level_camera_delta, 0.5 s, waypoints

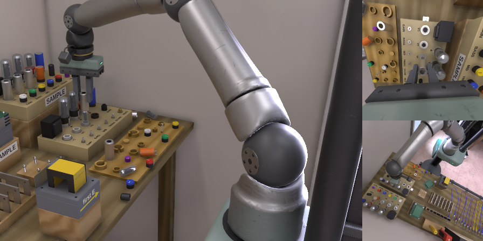R -259 531 1205, 0 100 0, -98 0 19, 23. Camera 660, 1 44 90, 100 -3 0

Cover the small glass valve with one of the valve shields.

R500534500500500500477
